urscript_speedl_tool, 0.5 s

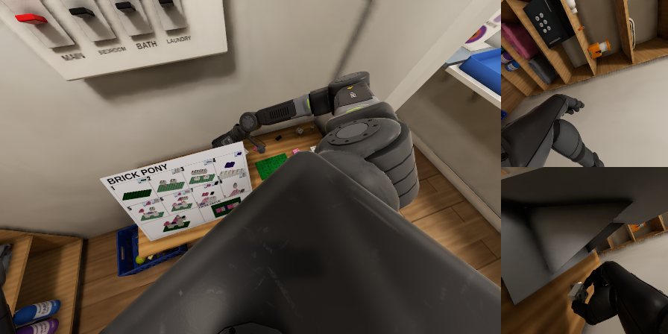R -126 628 383, -32 93 20, -74 -11 -66, 13, tips 21 27 124, 15 67 125, 6 45 63, -10 43 56, -22 42 51. L -633 309 78, -52 -13 84, 81 -40 44, 96, tips 15 12 123, 21 -106 124, 4 -106 125, -13 -107 122, -28 -104 102. Base. Head -44 62. Camera 1437, 0 88 47, 100 0 0

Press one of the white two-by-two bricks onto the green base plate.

speedl(in_tool([0.000, 0.000, 0.000, 0.00, 0.00, 0.00]), a=5) # right
rq_move(254) # right
set_thumb([0.000, -0.001, 0.001]) # right
set_index([0.002, -0.007, -0.006]) # right
set_middle([0.000, 0.000, 0.000]) # right
set_ring([0.000, 0.000, 0.000]) # right
set_little([0.000, 0.000, 0.000]) # right
speedl(in_tool([0.000, 0.000, 0.000, 0.00, 0.00, 0.00]), a=5) # left
rq_move(0) # left
set_thumb([0.000, 0.000, 0.000]) # left
set_index([0.000, 0.000, 0.000]) # left
set_middle([0.000, 0.000, 0.000]) # left
set_ring([0.000, 0.000, 0.000]) # left
set_little([0.000, 0.000, 0.000]) # left
set_base([0.000, 0.000, 0.000])
set_head([0.00, 0.00])
